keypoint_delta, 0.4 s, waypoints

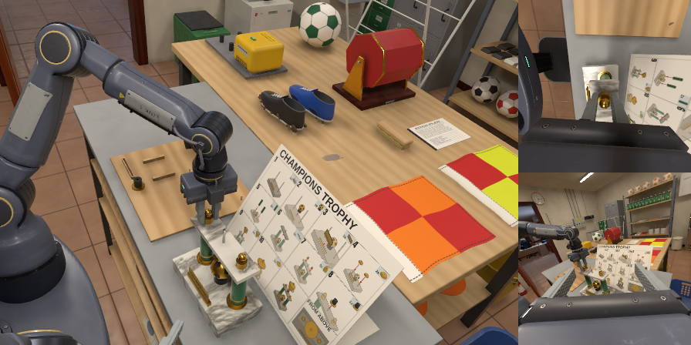R 1 519 253, 31 7 95, 94 12 -32, 110. L -46 686 644, 0 100 -1, 89 1 46, 23. Base. Camera 876, 7 65 76, 99 -10 0

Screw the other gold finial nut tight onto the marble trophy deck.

R500500500 L501501499478499472519500532 B500500500
